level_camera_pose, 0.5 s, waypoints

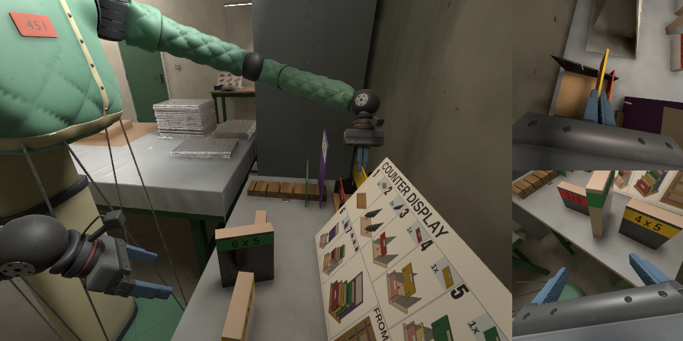R -216 392 339, 62 71 33, 57 -12 -81, 110. L 324 339 682, -9 88 -46, -98 0 20, 3. Base. Camera 500, -2 44 90, 100 4 0
R446598335562571533557488419110 L581585420491588454402500520003 B500500500

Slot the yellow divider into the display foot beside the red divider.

L581594420491588454402500520000
